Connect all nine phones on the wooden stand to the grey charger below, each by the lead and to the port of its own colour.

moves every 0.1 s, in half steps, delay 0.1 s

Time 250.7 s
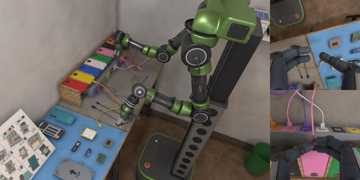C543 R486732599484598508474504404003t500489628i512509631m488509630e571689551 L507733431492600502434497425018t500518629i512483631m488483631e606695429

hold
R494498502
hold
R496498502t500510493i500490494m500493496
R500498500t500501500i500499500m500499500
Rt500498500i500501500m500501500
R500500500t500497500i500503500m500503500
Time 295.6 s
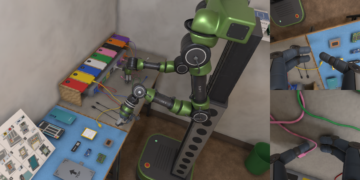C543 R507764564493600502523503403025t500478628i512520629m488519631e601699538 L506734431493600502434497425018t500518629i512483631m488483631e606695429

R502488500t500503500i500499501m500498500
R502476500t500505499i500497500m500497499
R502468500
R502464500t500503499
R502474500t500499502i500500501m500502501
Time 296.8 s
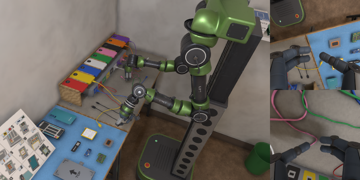C543 R507758564493600502523503403021t500481630i512518631m488518631e601699538 L506734431493600502434497425018t500518629i512483631m488483631e606695429

R486498509500540500500t500501500i500499500m500499500
R483498511500546500500t500503499i500498499m500498499
R483498511502546500500t500501501i500498500m500499500
R483498511502546500500t500501500i500499500
R483498511500546500500t500500501i500499501
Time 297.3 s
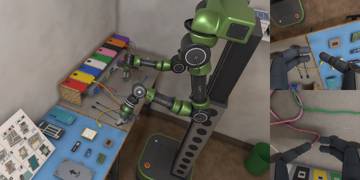C543 R504758566493600504494503400015t500484629i512516630m488516630e592697539 L506734431493600502434497425018t500518629i512483631m488483631e606695429

R485500513500546500500
R485500513500546500500
R483500513500546500500
R483500511500546500500
R483500511500546500500
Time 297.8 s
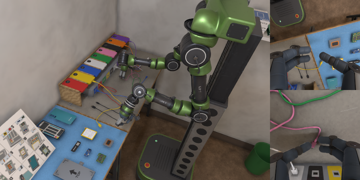C543 R500758568495600506462503407015t500484630i512516631m488516630e581694541 L506734431493600502434497425018t500518629i512483631m488483631e606695429

R485504511500546500500
R485504511500544500500
R492504510500530500500
R496502504500516500500
hold
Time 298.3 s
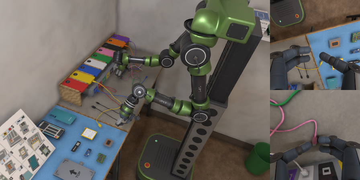C543 R497759571497600507438504422015t500484630i512516631m488516630e573690542 L506734431493600502434497425018t500518629i512483631m488483631e606694429

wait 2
R502498500
hold
R502504500500504500500
R502512500500512500500
R504518500500514500500
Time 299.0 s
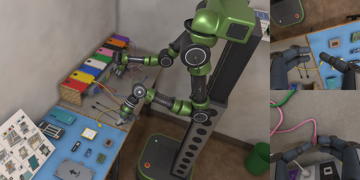C543 R497760571497600507436504423015t500484630i512516631m488516630e572690543 L506734431493600502434497425018t500518629i512483631m488483631e606694429

R504518500
R504516500
R502508500500502500500
hold
hold
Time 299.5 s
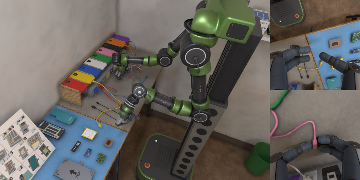C543 R497763571497600507432504427015t500484630i512516631m488516630e570689543 L506734431493600502434497425018t500518629i512483631m488483631e606694429

Rt500505500i500495500m500496501
hold
Rt500505500i500494500m500495500
Rt500501500i500499500m500495500
Rm500495500
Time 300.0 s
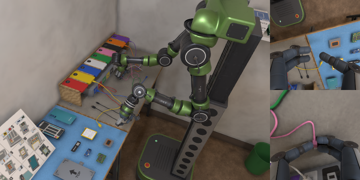C543 R497763571498600507431504427007t500488630i512511631m488511631e570689543 L506734431493600502434497425018t500518629i512483631m488483631e606694429

Rt500501499i500498499m500500499
Rt500505497i500496498m500498498
hold
hold
hold
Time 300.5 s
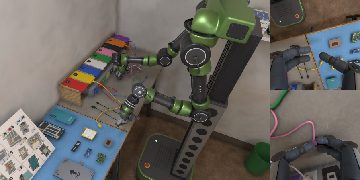C543 R497763571498600507431504427003t500490628i512510631m488510630e570689543 L506734431493600502434497425018t500518629i512483631m488483631e606694429

Rt500503499i500496498m500498499
R502498500m500497499
R502482500
R502462500500500502500t500505498i500495498m500496498
R502430500502496506500t500506497
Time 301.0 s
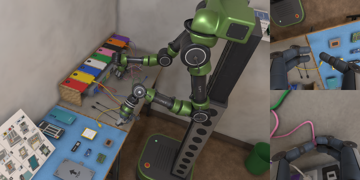C543 R497759571497600507432503427003t500490629i512510631m488510630e571689543 L506734431493600502434497425018t500518629i512483631m488483631e606695429

R504404500501490512500t500507496m500496498
R506382498505484518500i500494497m500495497
R506370500507480522500t500508495m500494497
R506364502511476523500i500493497
R507368512513476519500t500509494i500493496
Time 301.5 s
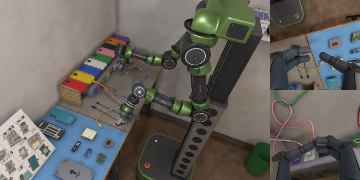C543 R497738571484598510440498420003t500490629i512510631m488510630e580694541 L506733431493600502434497425018t500518629i512483631m488483631e606694429

R512396547512474505500
R518430585506472490500t500510493i500492496m500493496
R523470613501468484500
R521498619497468484500t500511492m500492495
R492524596496476490500
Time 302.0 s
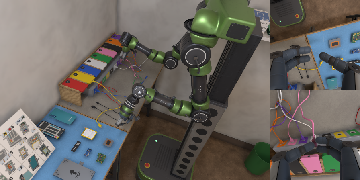C543 R500725587485598510457503410003t500490629i512510631m488510630e582694545 L506734431493600502434497425018t500518629i512483631m488483631e606695429

R459536568t500512491i500491495m500491495
R442538541
R443530525
R463518514t500513490i500489494m500490494
R482506507
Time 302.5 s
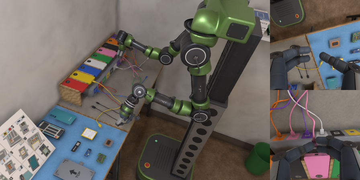C543 R491731597487599508463503407003t500490629i512510631m488510630e573690550 L506734431493600502434497425018t500518629i512483631m488483631e606695429

Rt500514489m500489494
hold
Rt500515488i500488493
hold
R494500502500500496500t500516488i500487493m500488493
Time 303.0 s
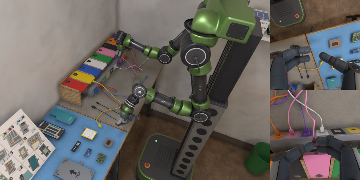C543 R490731597487599508463503407003t500490629i512510631m488510631e572689550 L506733431493600502434497425018t500518629i512483631m488483631e606694429

R484498505499500488500
R478496507497500484500t500517487i500486492m500487492
R478496505
R484498503
R490498504500500498500t500518485i500485491m500486491
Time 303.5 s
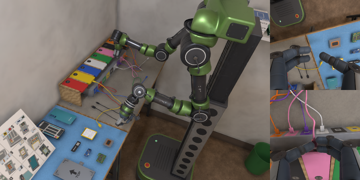C543 R486731598494600507463504407003t500490629i512510631m488510631e565685552 L506734431493600502434497425018t500518629i512483631m488483631e606694429

R494498506500490500500
R494498508500474500500m500485490
R492498508t500519484i500484490m500484490
R490498506500498500500
R490498504502506502500
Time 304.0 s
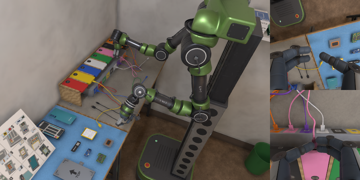C543 R486731599495600506472504404003t500490628i512510631m488510631e565685553 L507733431492600502434497425018t500518629i512483631m488483631e606695429

R492498506502494502500
R494498506504484508500
R496502506505484520500
R496502504507492526500
hold
